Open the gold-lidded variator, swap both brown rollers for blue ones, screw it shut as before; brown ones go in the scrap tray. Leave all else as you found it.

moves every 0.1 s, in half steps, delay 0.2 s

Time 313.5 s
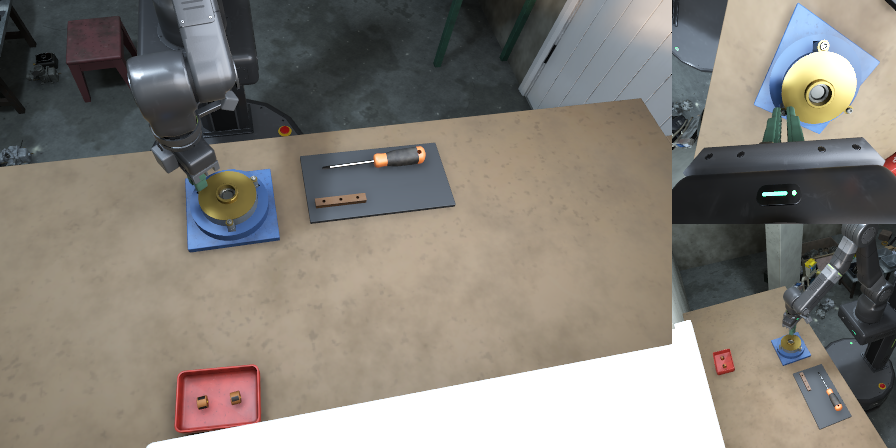C562 R452673360500600500559500420008e450544420

R500500502500622500500
R500500502500622500500
R500500502500620498500
R500500500500620498500
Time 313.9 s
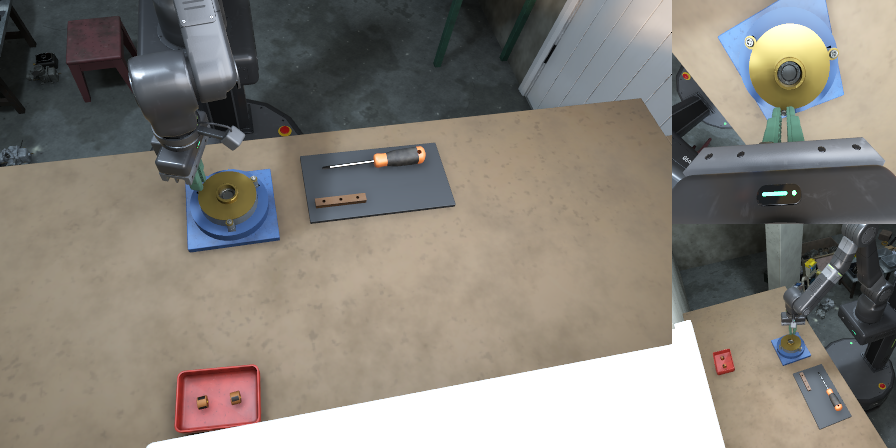C562 R452673360500600500474500403008e450544420

R500500500500620500500
R500500500500620500500
R500500502500622498500
R500500502500622498500
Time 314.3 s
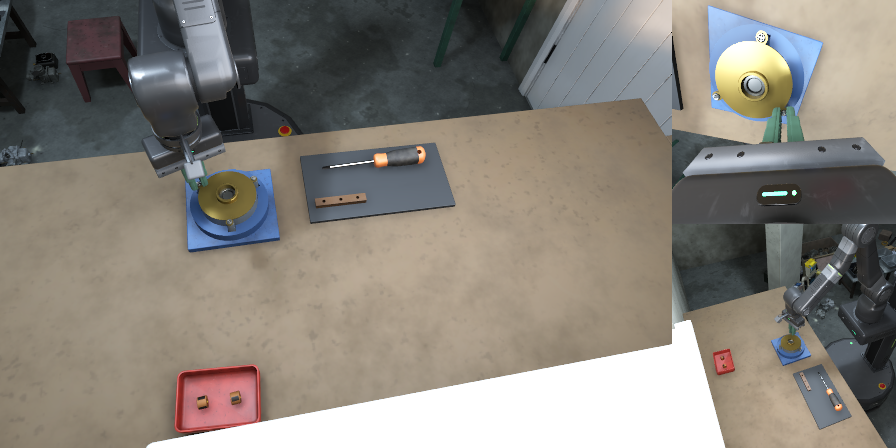C562 R452673360500600500408500460008e450544420

R500500502500620500500
R500500502500620500500
R498500502500620500500
R498500502500622498500
